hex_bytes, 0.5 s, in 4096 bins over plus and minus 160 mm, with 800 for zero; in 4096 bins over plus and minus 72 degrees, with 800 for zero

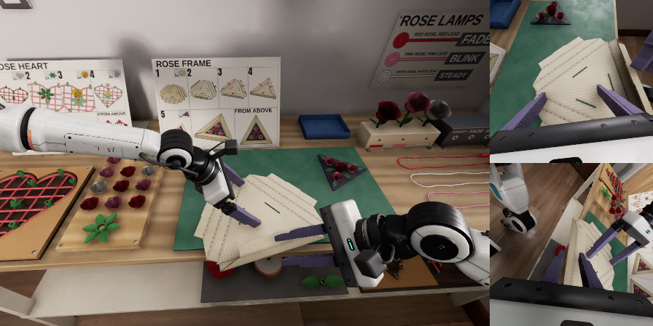R 86 453 204, -65 73 23, -26 -50 83, 37. L 5 484 350, 52 84 16, 29 0 -96, 128. Base. Head 13 44. Camera 1275, 0 70 72, 100 0 0

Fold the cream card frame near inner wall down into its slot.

75E8988F27B58027CAB67800800800800800800000800800800800800
